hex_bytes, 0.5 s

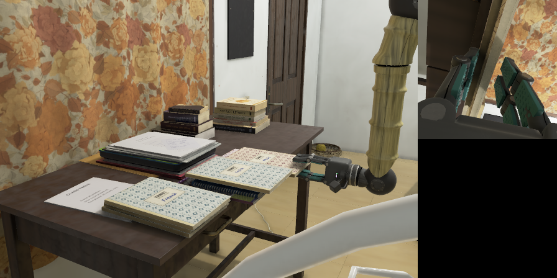R 280 408 1154, -86 -1 50, 1 -100 -1, 35. Base. Camera 426, 0 27 96, 100 1 0

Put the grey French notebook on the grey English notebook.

8097FB6EF800800800ACD800800800
